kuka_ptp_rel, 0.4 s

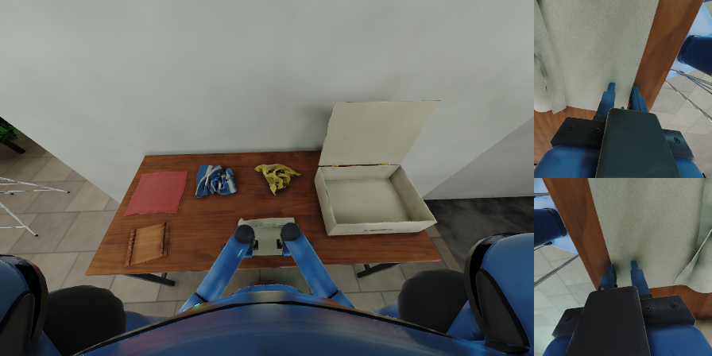R joints -25 -13 106 0 -93 -65, 325 -99 14, 0 0 -100, 100 0 0, 28. L joints -31 -11 104 0 -93 -59, 324 70 14, 0 0 -100, -100 0 0, 28. Torso joints 756. Base. Camera 104 -3 874, 60 -2 -80, -4 -100 0

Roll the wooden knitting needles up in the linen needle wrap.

R: PTP_REL {A1 0.07, A2 0.12, A3 -0.46, A4 0.02, A5 0.31, A6 -0.07}
L: PTP_REL {A1 0.06, A2 0.14, A3 -0.82, A4 0.02, A5 0.64, A6 -0.05}
